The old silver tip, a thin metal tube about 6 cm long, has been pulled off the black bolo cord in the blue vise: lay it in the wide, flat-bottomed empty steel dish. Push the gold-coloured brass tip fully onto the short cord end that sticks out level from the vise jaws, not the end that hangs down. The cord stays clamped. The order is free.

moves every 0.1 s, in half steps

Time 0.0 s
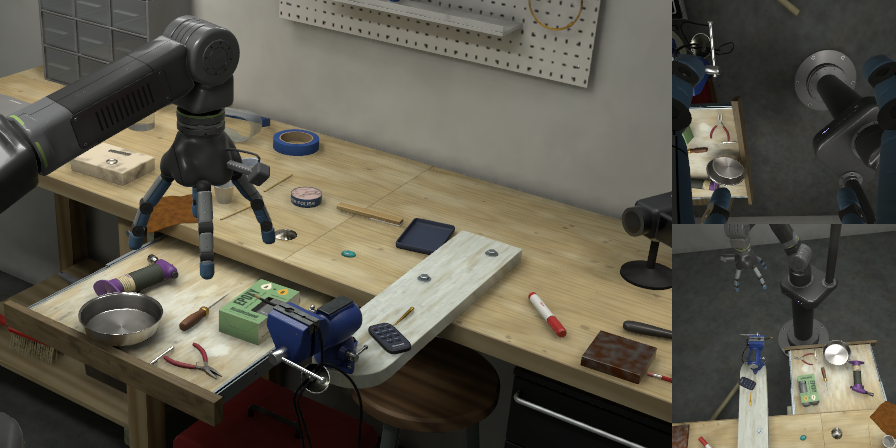C526 R461660561500600500401500483150t500414647i586500647m500586647r414500647e394631508

hold
R500500502t500506500i494500500m500494500r506500500
R500500504t500512500i489500500m500489500r511500500
Rt500511500i489500500m500489500r511500500
Rt500509499i490500499m500490499r510500499
Rt500506500i489500500m500489500r511500500
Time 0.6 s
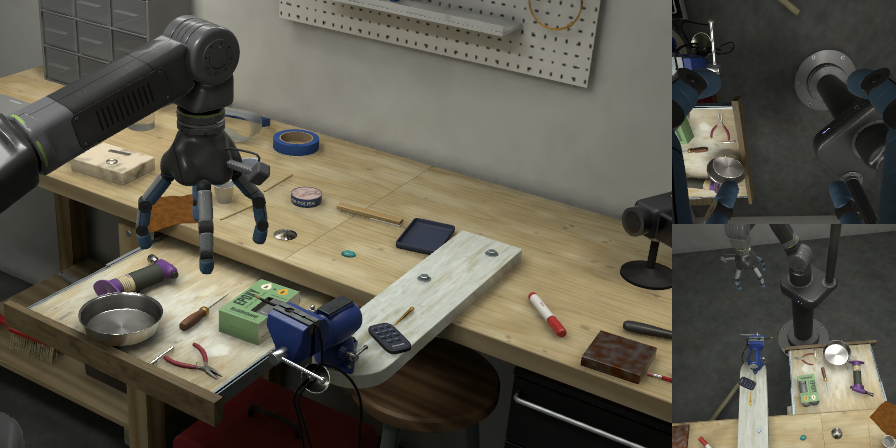C526 R461660561500600500401500483127t500428647i571500647m500571647r429500647e394631508

Rt500505500i489500500m500489500r511500500
Rt500505500i488500500m500488500r512500500
Rt500507500i489500500m500489500r511500500
Rt500508500i489500500m500489500r511500500
R500500502500500498500t500508500i488500500m500488500r512500500
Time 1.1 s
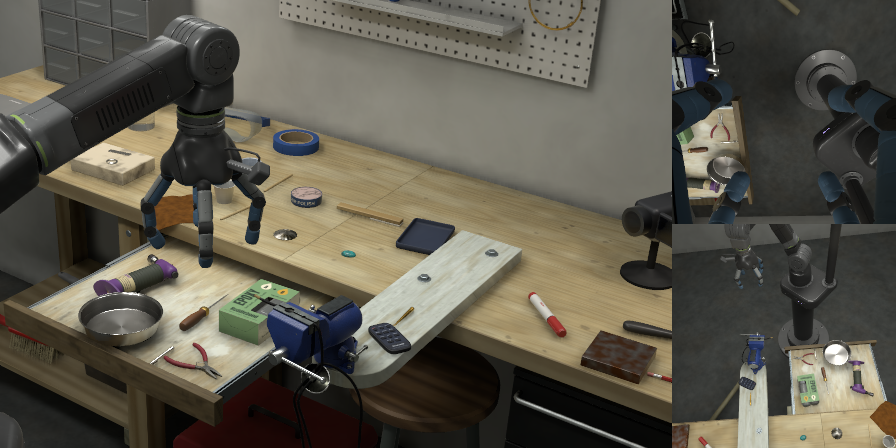C526 R461660561500600500401500483100t500438647i555500647m500555647r445500647e394631508

R499498510500496496500t500508500i488500500m500488500r512500500
R498494520501494490500t500509500i488500500m500488500r512500500
R499490534500488482500t500509500i489500500m500489500r511500500e479488512
R498488548498484476500t500510500i495500500m500495500r505500500e468484519
R496486564499478470500t500512500i496500500m500496500r504500500e460480527
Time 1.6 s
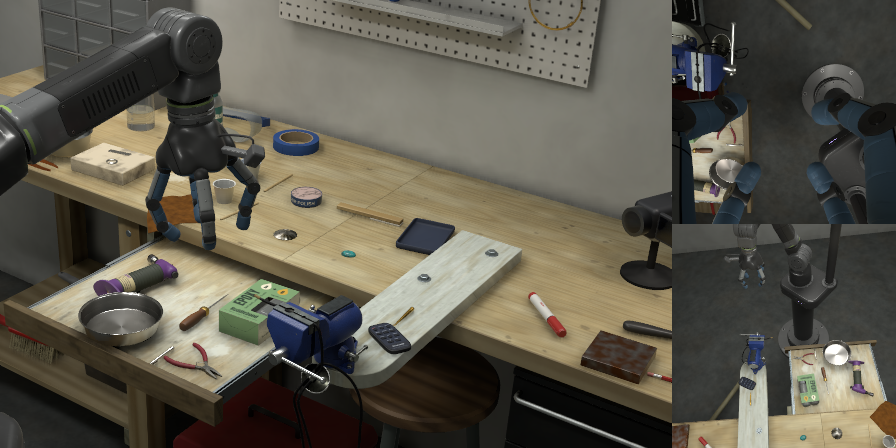C526 R461659568512599500404511476072t500452647i540500647m500540647r460500647e391630510

R495488580497472464500t500508500i499500500m500499500r501500500e457480530
R492490596495466459500t500506499i487500497m500487497r513500497e453480536
R490498610492462457500t500502500i499500500m500499500r501500500e452480544
R487508623490456457500t500504499i495500499m500495499r504500499e451480552
R484522635486452457500t500502500i505500501m500505501r495500501e453484558
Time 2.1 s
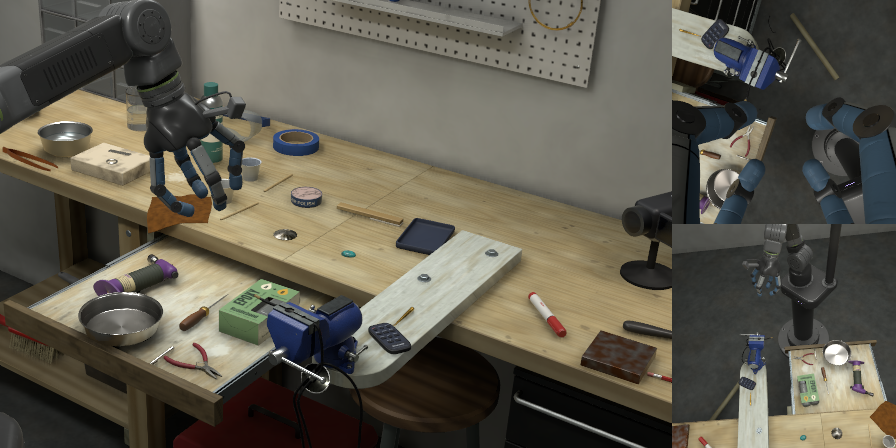C526 R460658590541591502421536450058t500461646i534500646m500534646r465500646e381625518

R481538645484446458500e456486564
R477558651481442462500e462490569
R473580652479440466500e468494573
R467602650477438470500e475498576
R459622643476436476500
